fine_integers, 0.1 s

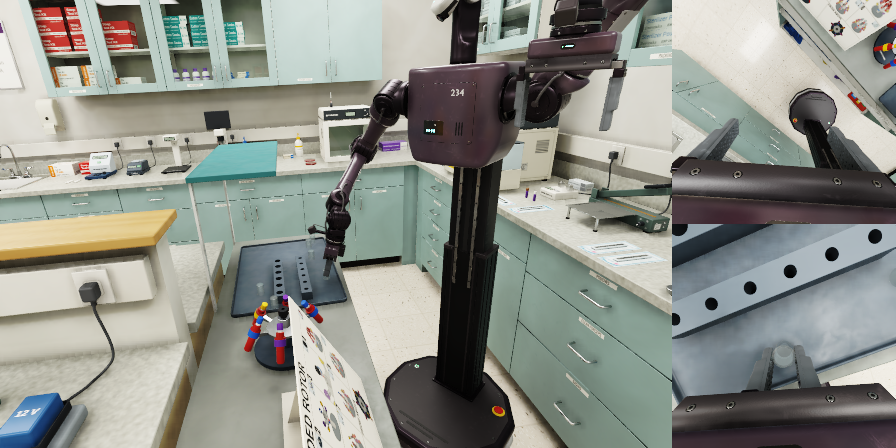R 287 -359 36, 16 -20 -97, -79 -62 0, 25. L 421 353 608, 0 0 -100, 0 -100 0, 110. Base. Camera 1098 518 684, -66 -66 -36, -70 72 -5
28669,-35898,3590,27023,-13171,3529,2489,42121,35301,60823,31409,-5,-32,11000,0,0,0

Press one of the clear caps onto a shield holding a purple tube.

29150,-35598,6433,27090,-13221,3548,1614,42112,35303,60827,31407,-4,-15,11000,-2,0,-2
